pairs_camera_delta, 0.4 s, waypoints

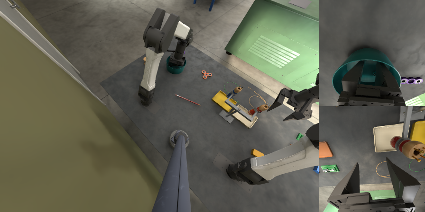R 586 43 527, -4 45 89, -75 -60 27, 75. L 76 -312 797, -9 37 92, 29 -88 38, 31. Camera 622, 0 -40 -92

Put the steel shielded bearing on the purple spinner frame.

R: position x=+0 y=+0 z=+0 | L: position x=+0 y=+0 z=-2 rotation rx=-0.2 ry=-0.2 rz=+0.1 grip=-20
